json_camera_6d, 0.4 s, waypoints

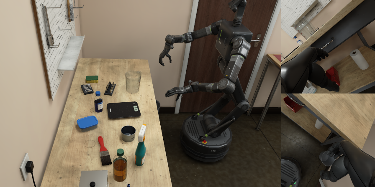R 238 -277 2295, 38 75 54, -92 37 13, 53, tips 15 13 124, 21 80 126, 4 81 125, -12 81 121, -28 83 110. L 263 31 2140, -53 71 46, 85 41 34, 94, tips 15 8 124, 21 -101 125, 4 -101 125, -13 -102 122, -28 -101 104. Base. Camera 1242, 5 -83 -56
{"right": {"position": [0.238, -0.277, 2.295], "rotation": [0.105, 0.541, -0.835, -0.919, 0.374, 0.127], "gripper": 0.053, "thumb": [0.015, 0.013, 0.124], "index": [0.021, 0.080, 0.126], "middle": [0.004, 0.081, 0.125], "ring": [-0.012, 0.081, 0.121], "little": [-0.028, 0.083, 0.110]}, "left": {"position": [0.263, 0.031, 2.140], "rotation": [-0.050, -0.565, 0.824, 0.846, 0.414, 0.335], "gripper": 0.094, "thumb": [0.015, 0.008, 0.124], "index": [0.021, -0.101, 0.125], "middle": [0.004, -0.101, 0.125], "ring": [-0.013, -0.102, 0.122], "little": [-0.028, -0.101, 0.104]}, "base": [0.000, 0.000, 0.000]}

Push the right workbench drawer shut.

{"done": true}
